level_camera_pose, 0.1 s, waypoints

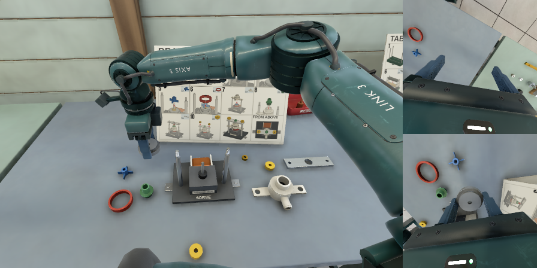R -140 372 370, -1 100 1, -7 -1 100, 57. L -436 250 180, 0 100 0, -96 0 -27, 110. Base. Head -16 42. Camera 1264, 0 67 75, 100 0 0
R465593343499600501493499600057 L391562295500600500404500473110 B500500500 E500500

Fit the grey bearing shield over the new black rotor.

R475579338500600499493501600047 E501500
